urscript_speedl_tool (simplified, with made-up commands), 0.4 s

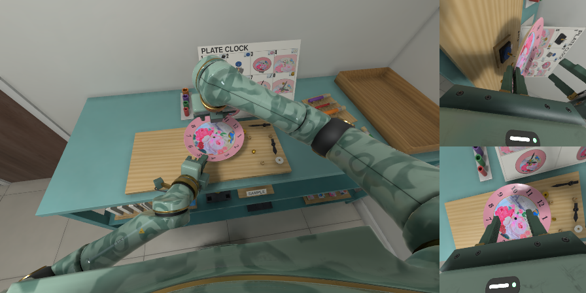R -20 380 376, -6 89 45, 99 -1 16, 55. L -51 475 271, 27 44 86, 12 -90 42, 4. Base. Head -8 56. Camera 581, 0 83 56, 100 0 0

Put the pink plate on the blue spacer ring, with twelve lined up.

right: speedl(in_tool([0.000, 0.000, 0.000, 0.00, 0.00, 0.00]), a=5)
right: rq_move(128)
left: speedl(in_tool([-0.005, -0.021, 0.007, 0.01, 0.02, 0.04]), a=5)
left: rq_move(255)
set_base([0.000, 0.000, 0.000])
set_head([0.00, 0.00])
